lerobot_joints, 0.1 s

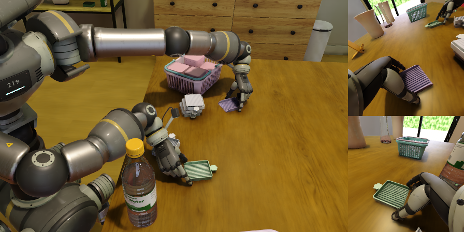R joints 96 -14 -100 82 -152 97 -25, 597 228 12, 40 41 -82, 71 -71 0, 53, tips 13 -5 104, 13 84 105, 5 37 62, -9 34 56, -18 32 50. L joints 112 46 131 34 87 95 80, 539 610 12, -16 -30 -94, -87 49 0, 52, tips 12 5 105, 12 -84 105, 5 -37 62, -8 -34 55, -18 -33 50. Torso joints 178. Camera 899 -215 626, -49 62 -61, 79 62 0
{"right_j1.pos": 95.9, "right_j2.pos": -13.8, "right_j3.pos": -99.5, "right_j4.pos": 82.1, "right_j5.pos": -152.3, "right_j6.pos": 96.9, "right_j7.pos": -24.5, "right_grip.pos": 65, "right_thumb_x.pos": 12.8, "right_thumb_y.pos": -5.1, "right_thumb_z.pos": 104.3, "right_index_x.pos": 13.1, "right_index_y.pos": 83.6, "right_index_z.pos": 105.1, "right_middle_x.pos": 5.0, "right_middle_y.pos": 36.8, "right_middle_z.pos": 62.4, "right_ring_x.pos": -8.6, "right_ring_y.pos": 33.9, "right_ring_z.pos": 55.6, "right_little_x.pos": -18.1, "right_little_y.pos": 32.5, "right_little_z.pos": 49.9, "left_j1.pos": 112.0, "left_j2.pos": 45.8, "left_j3.pos": 131.3, "left_j4.pos": 33.8, "left_j5.pos": 86.7, "left_j6.pos": 94.9, "left_j7.pos": 80.0, "left_grip.pos": 65, "left_thumb_x.pos": 12.5, "left_thumb_y.pos": 4.7, "left_thumb_z.pos": 104.6, "left_index_x.pos": 12.1, "left_index_y.pos": -83.5, "left_index_z.pos": 105.2, "left_middle_x.pos": 5.1, "left_middle_y.pos": -36.6, "left_middle_z.pos": 62.1, "left_ring_x.pos": -7.9, "left_ring_y.pos": -33.7, "left_ring_z.pos": 54.9, "left_little_x.pos": -17.9, "left_little_y.pos": -32.8, "left_little_z.pos": 49.7, "t1.pos": 177.8}

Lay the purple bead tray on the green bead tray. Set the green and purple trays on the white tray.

{"right_j1.pos": 95.9, "right_j2.pos": -13.8, "right_j3.pos": -99.5, "right_j4.pos": 82.1, "right_j5.pos": -152.3, "right_j6.pos": 96.9, "right_j7.pos": -24.5, "right_grip.pos": 51, "right_thumb_x.pos": 12.8, "right_thumb_y.pos": 3.9, "right_thumb_z.pos": 104.2, "right_index_x.pos": 13.1, "right_index_y.pos": 74.6, "right_index_z.pos": 105.1, "right_middle_x.pos": 4.7, "right_middle_y.pos": 36.3, "right_middle_z.pos": 63.1, "right_ring_x.pos": -8.7, "right_ring_y.pos": 33.9, "right_ring_z.pos": 56.1, "right_little_x.pos": -17.9, "right_little_y.pos": 32.5, "right_little_z.pos": 49.8, "left_j1.pos": 112.0, "left_j2.pos": 45.8, "left_j3.pos": 131.3, "left_j4.pos": 33.7, "left_j5.pos": 86.7, "left_j6.pos": 94.9, "left_j7.pos": 80.0, "left_grip.pos": 52, "left_thumb_x.pos": 12.5, "left_thumb_y.pos": -3.3, "left_thumb_z.pos": 104.6, "left_index_x.pos": 12.1, "left_index_y.pos": -74.5, "left_index_z.pos": 105.1, "left_middle_x.pos": 5.1, "left_middle_y.pos": -36.8, "left_middle_z.pos": 62.0, "left_ring_x.pos": -7.9, "left_ring_y.pos": -33.7, "left_ring_z.pos": 54.9, "left_little_x.pos": -17.5, "left_little_y.pos": -32.9, "left_little_z.pos": 49.1, "t1.pos": 177.8}
